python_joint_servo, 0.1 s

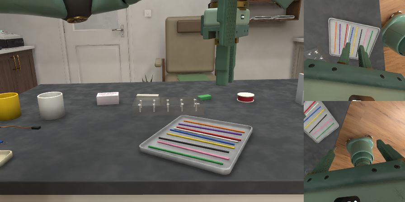R joints 126 12 -96 92 -102 107 -136, 470 0 224, 0 0 -100, 0 -100 0, 110. L joints 99 26 -76 80 128 -126 26, 587 144 144, 1 0 -100, -95 -32 -1, 22. Torso joints 233. Camera 201 -134 238, 58 76 -29, 79 -61 -3
right.servo_j([2.194, 0.208, -1.673, 1.605, -1.775, 1.873, -2.368])
right.gripper.move(0.110)
left.servo_j([1.726, 0.450, -1.330, 1.396, 2.241, -2.204, 0.457])
left.gripper.move(0.022)
torso.move(0.233)

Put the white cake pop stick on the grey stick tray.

left.servo_j([1.729, 0.454, -1.330, 1.398, 2.253, -2.206, 0.458])
